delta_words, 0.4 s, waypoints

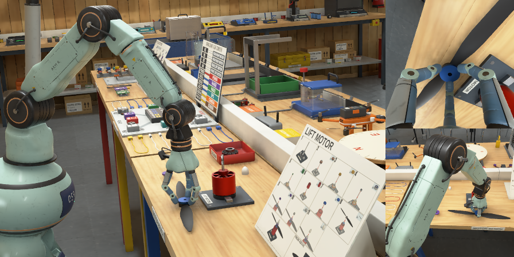R -64 639 1692, 0 100 0, 98 0 22, 36, tips 0 -27 146, 22 13 147, -23 13 147. Base. Camera 662, -2 25 97, 100 6 0

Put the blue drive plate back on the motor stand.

R up 11 close 16t500507497i491494496m510495496
